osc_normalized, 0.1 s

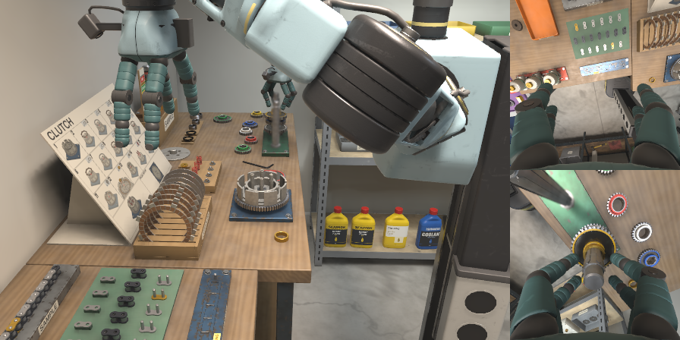R 436 -606 129, 0 -1 -100, 93 -38 1, 42, tips 19 -29 131, 19 29 131, -19 28 131, -19 -28 131. L 404 378 387, 0 0 -100, 0 -100 0, 112, tips 19 66 131, 19 -66 131, -19 -66 131, -19 66 131. Base. Camera 162 866 561, 22 -88 -42, -97 -24 0

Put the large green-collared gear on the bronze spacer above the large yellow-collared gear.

[-0.002, 0.000, 0.101, 0.000, 0.000, 0.000, 0.26, 0.000, 0.000, 0.000, 0.000, 0.000, 0.000, 0.000, 0.000, 0.000, 0.000, 0.000, 0.000, 0.000, 0.000, 0.000, 0.000, 0.000, 0.000, -1.00, 0.000, 0.000, 0.000, 0.000, 0.000, 0.000, 0.000, 0.000, 0.000, 0.000, 0.000, 0.000, 0.000, 0.000, 0.000]
